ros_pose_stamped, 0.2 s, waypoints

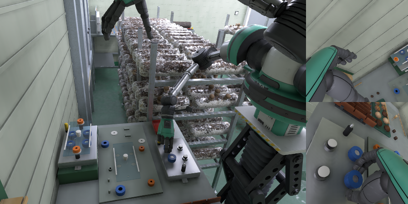R 326 -194 56, 1 -1 -100, 27 96 0, 40, tips 16 19 125, 24 74 125, 6 74 125, -10 41 57, -22 41 52. L 533 -50 605, 0 0 -100, -100 0 0, 96, tips 15 12 123, 21 -106 124, 4 -106 125, -13 -107 122, -28 -104 102. Base. Camera 603 526 720, -22 -85 -48, -97 22 6
right_pose: {position: {x: 0.3258, y: -0.1940, z: 0.0556}, orientation: {x: 0.139, y: 0.990, z: -0.003, w: 0.004}}
right_gripper: {position: 0.0404}
right_thumb: {thumb_x: 0.0155, thumb_y: 0.0186, thumb_z: 0.1249}
right_index: {index_x: 0.0236, index_y: 0.0742, index_z: 0.1252}
right_middle: {middle_x: 0.0063, middle_y: 0.0736, middle_z: 0.1249}
right_ring: {ring_x: -0.0102, ring_y: 0.0414, ring_z: 0.0570}
right_little: {little_x: -0.0220, little_y: 0.0406, little_z: 0.0521}
left_pose: {position: {x: 0.5330, y: -0.0502, z: 0.6047}, orientation: {x: -0.707, y: 0.707, z: 0.001, w: 0.001}}
left_gripper: {position: 0.0960}
left_thumb: {thumb_x: 0.0150, thumb_y: 0.0120, thumb_z: 0.1231}
left_index: {index_x: 0.0211, index_y: -0.1057, index_z: 0.1242}
left_middle: {middle_x: 0.0040, middle_y: -0.1062, middle_z: 0.1253}
left_ring: {ring_x: -0.0126, ring_y: -0.1069, ring_z: 0.1215}
left_little: {little_x: -0.0281, little_y: -0.1044, little_z: 0.1022}
base: {forward: 0.0000, left: 0.0000, turn_left: 0.000}

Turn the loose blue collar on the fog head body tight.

right_pose: {position: {x: 0.3243, y: -0.1914, z: 0.0563}, orientation: {x: -0.298, y: 0.954, z: 0.003, w: 0.005}}
right_gripper: {position: 0.0407}
right_thumb: {thumb_x: 0.0153, thumb_y: 0.0190, thumb_z: 0.1249}
right_index: {index_x: 0.0235, index_y: 0.0732, index_z: 0.1252}
right_middle: {middle_x: 0.0063, middle_y: 0.0745, middle_z: 0.1249}
right_ring: {ring_x: -0.0102, ring_y: 0.0412, ring_z: 0.0627}
right_little: {little_x: -0.0211, little_y: 0.0393, little_z: 0.0578}
left_pose: {position: {x: 0.5328, y: -0.0503, z: 0.6049}, orientation: {x: -0.707, y: 0.707, z: 0.000, w: 0.000}}
base: {forward: 0.0006, left: -0.0002, turn_left: 0.000}
